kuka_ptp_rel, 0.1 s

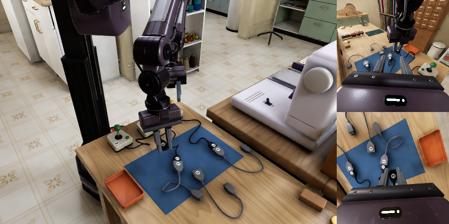R joints 106 1 116 109 53 -4 47, 362 -547 81, 15 -18 -97, -90 -42 -6, 21. L joints 80 -15 -116 78 6 -12 -96, 366 -397 155, 12 -94 -32, -99 -10 -9, 40. Torso joints 723. Camera 423 -1068 604, -8 80 -60, 99 10 1

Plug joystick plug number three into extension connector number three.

R: PTP_REL {A1 2.08, A2 -1.75, A3 0.23, A4 1.52, A5 0.90, A6 2.54, A7 3.84}
R: GRIP(0.0)
